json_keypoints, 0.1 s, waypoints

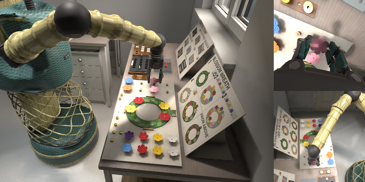R 754 -4 60, 0 0 -100, 98 21 0, 55. Camera 856 -939 694, -17 77 -61, 97 22 0
{"arm": {"points": [754.1, -3.7, 179.6, 717.0, -11.9, 59.8, 790.3, 4.0, 59.5]}}

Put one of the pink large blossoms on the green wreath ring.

{"arm": {"points": [764.5, -95.3, 192.1, 730.1, -109.9, 72.2, 797.6, -80.5, 71.9]}}
